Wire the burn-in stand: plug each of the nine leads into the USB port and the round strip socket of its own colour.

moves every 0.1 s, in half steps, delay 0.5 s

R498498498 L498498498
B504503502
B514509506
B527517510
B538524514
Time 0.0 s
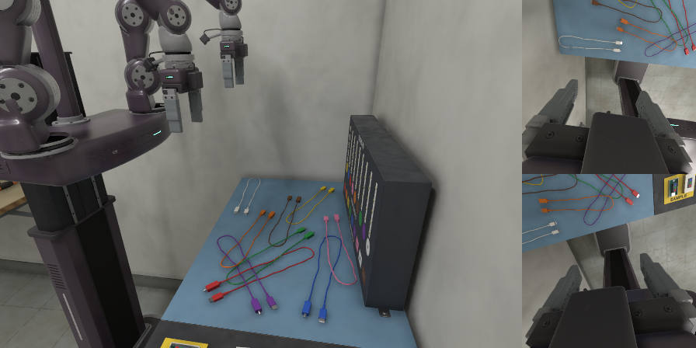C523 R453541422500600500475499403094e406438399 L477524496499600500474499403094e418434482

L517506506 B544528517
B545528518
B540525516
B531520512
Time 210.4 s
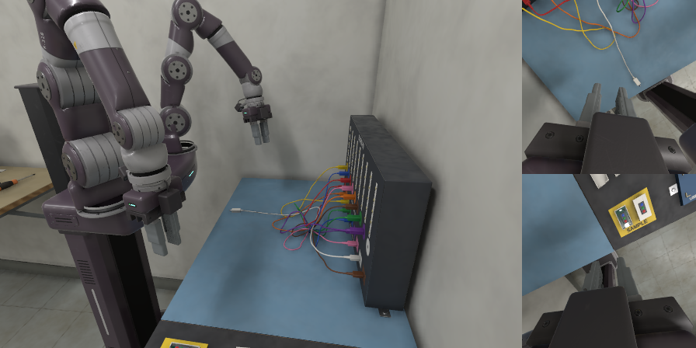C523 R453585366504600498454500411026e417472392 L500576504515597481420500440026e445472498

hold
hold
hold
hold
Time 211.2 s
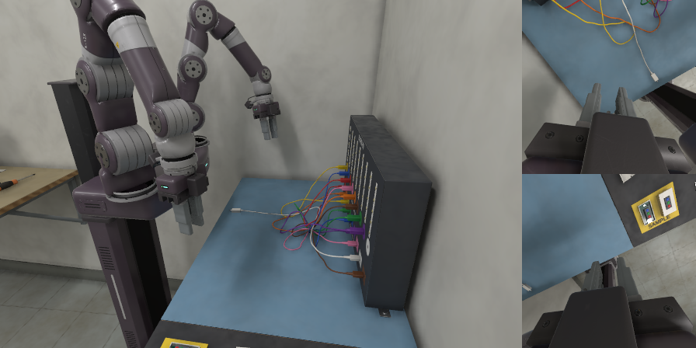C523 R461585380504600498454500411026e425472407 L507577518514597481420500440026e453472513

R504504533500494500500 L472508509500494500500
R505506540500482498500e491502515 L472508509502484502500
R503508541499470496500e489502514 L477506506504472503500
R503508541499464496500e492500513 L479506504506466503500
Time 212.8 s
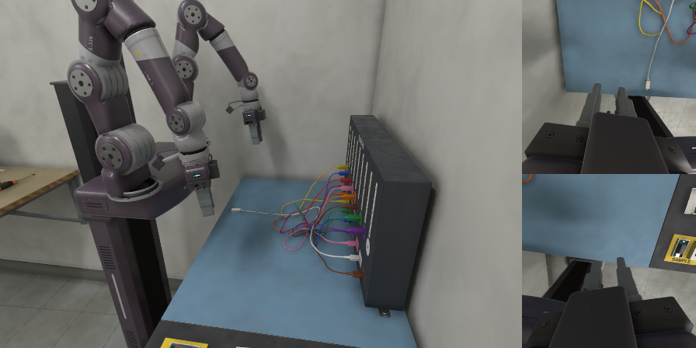C523 R464591407511599502523499403026e423473412 L492582522511599497477500403026e444472510

R504508543503462496500 L489502502500482502500
R504508543505462497500 L489502502500490502500
R504508543505462497500 L489502502500496502500
R503506543505462497500e515506507
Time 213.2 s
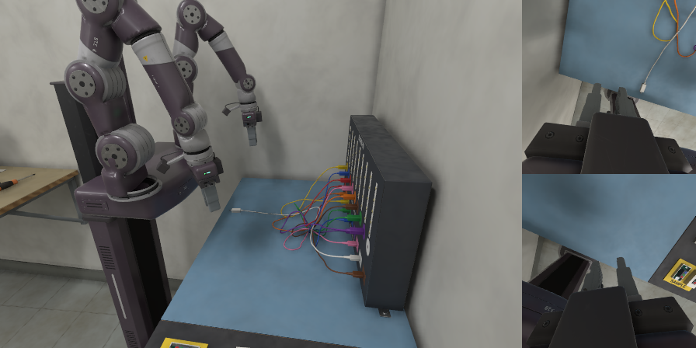C523 R465593415512599506547499412026e425474413 L489584523507600500500500400026e444472510

R503506543505460497500e521506510 Le496502499
R505508541504460499500e523508510
R507508542504462499500e518512511 Le496502499
R504508543505462497500e522508512
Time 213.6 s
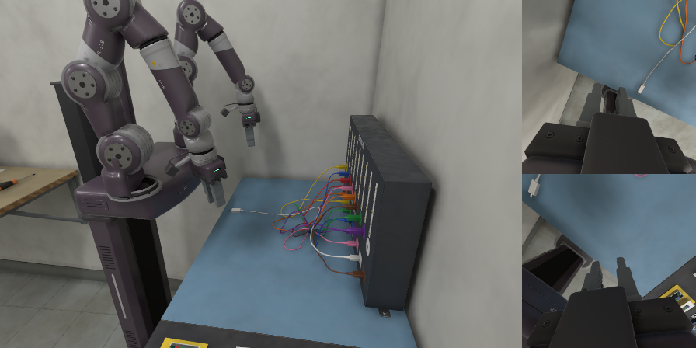C523 R466595424512599511570499429026e427476414 L486584523505600501512500401026e444472510

R503508543507462497500e526506515
R505508543506462499500
R504508543504462499500
R505508541504462499500
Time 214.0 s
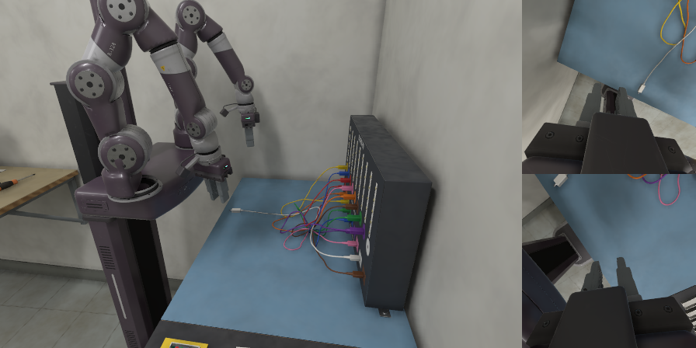C523 R467597434509598516588500452026e432477417 L486584523505600501512500401026e443472510

R503510541506460501500e529512521
R503510541506460501500 Le496502499
R505510541504462499500
R503512541504462499500
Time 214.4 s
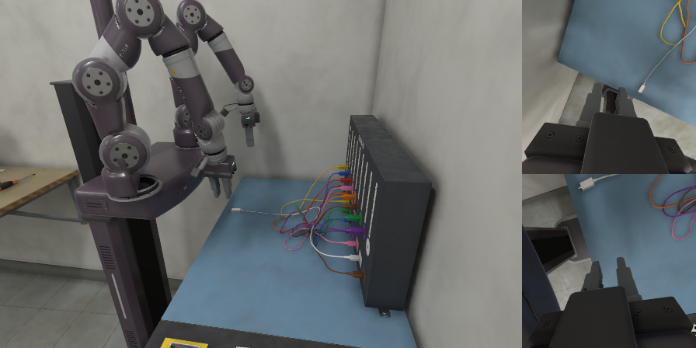C523 R468599443505598521598500479026e437479420 L486585523505600501512500401026e444472510

R503510541506462501500
R505512540504462501500
R503514539504462501500 L498500498500498500500
R503514539506462501500
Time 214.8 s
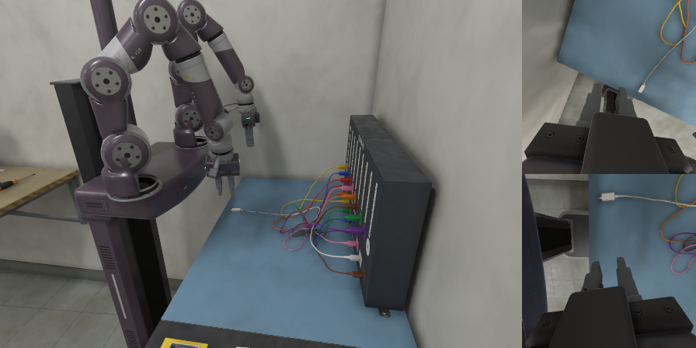C523 R469602452498597524600500509026e443482425 L486585523505600501512500401026e444472510

R503514539506462501500
R504516537504464501500
R504516537504464501500
R504518537504464503500
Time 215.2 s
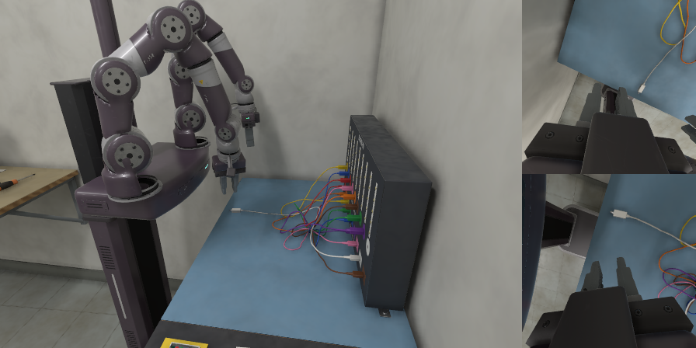C523 R470606462489596525591500541026e449488432 L486585523505600501512500401026e443472510

R504522535504462503500
R503526531504462503500
R503528529504464501500
R503530527502464500500
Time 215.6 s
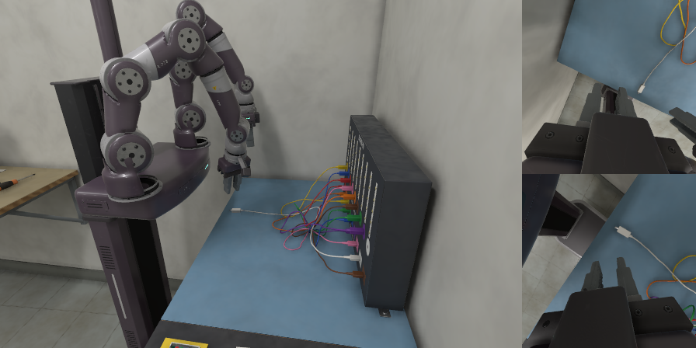C523 R471609470481596523578500562026e453492437 L486585523505600501513500401026e443472510

R502532523502462502500
R500534520504464503500
R501534518504464503500
R501532516502466502500
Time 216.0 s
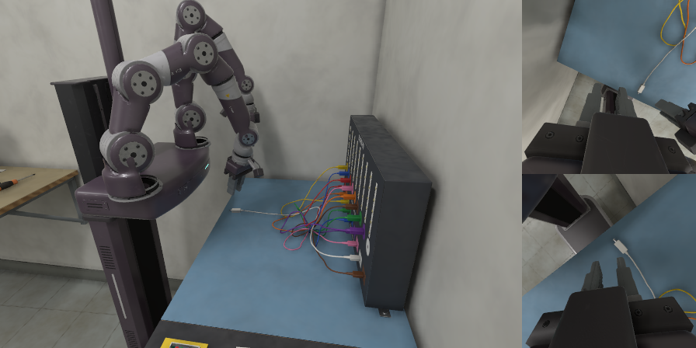C523 R472615478473594518557501582026e459499444 L486585523505600501513500401026e443472510

R500530512500472502500
R499524506502478500500
R500520502502482500500
R500516500500488500500
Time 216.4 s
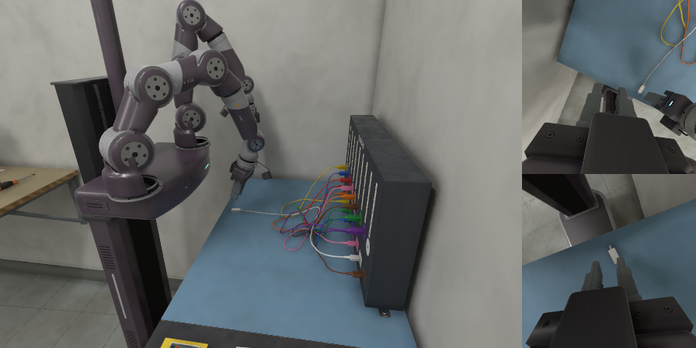C523 R472622483466594511531500595026e463508452 L486585524505600501513500401026e443472510

R498516498500492500500
hold
hold
hold
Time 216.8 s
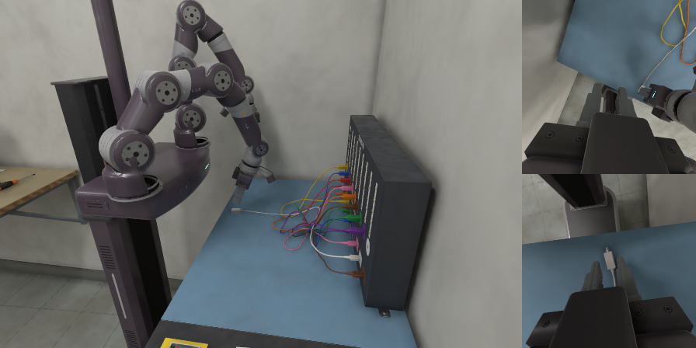C523 R473629486463593504510500599026e466516457 L486585524505600501513500401026e443472510

hold
hold
hold
R499500496 L498498498
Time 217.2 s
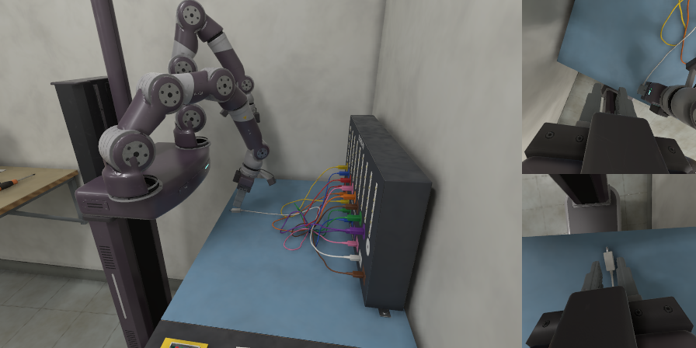C523 R473631486463593502505500600026e467519459 L486585523505600501513500401026e443472510

hold
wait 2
R498512498
R498526498500498500500
R498530498
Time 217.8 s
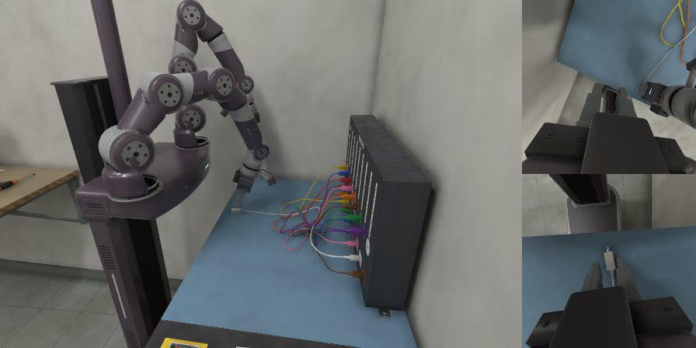C523 R473632486463593502505500600026e467519459 L486585523505600501513500401026e443472510

R498524498
R498518498
R500512500
hold
R498502500500500498474
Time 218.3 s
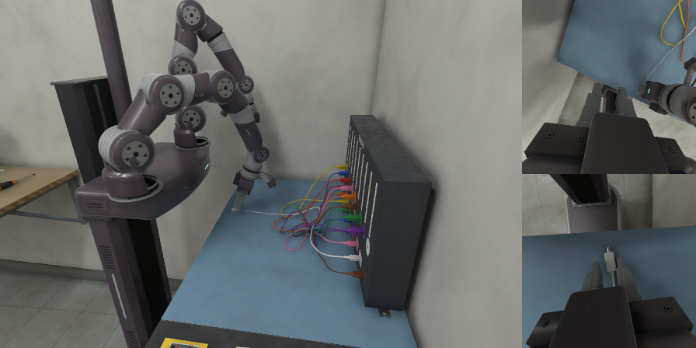C523 R472634485462593502505500600026e468522459 L486585523505600501513500401026e443472510

hold
R498502500502500500500
hold
hold
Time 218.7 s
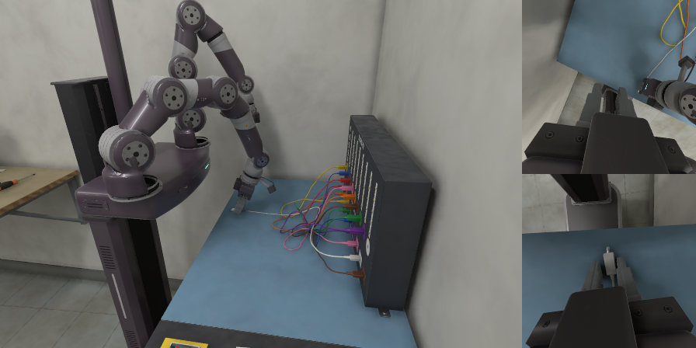C523 R472639485462593501504500600026e469525460 L486585523505600501513500401026e443472510

hold
R500484500500502500500
R500466500500506500500
R501456494500516500500
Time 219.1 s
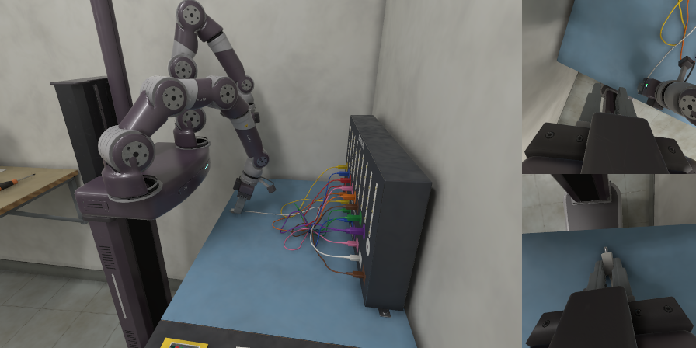C523 R472639485463593501504500600015e468525460 L486585523505600501513500401026e444472510

R502454488500528500500
R512458478502534500500
R522468467500536500500
R525478460500538502500
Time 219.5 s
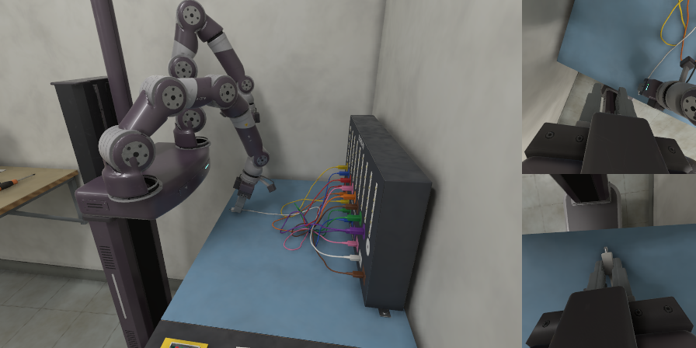C523 R473635485463593502507500600015e468522459 L486585524505600501513500401026e443472510

R526484456500538502500
R526486454498536500500
R526488456498536498500
R524488456500538500500
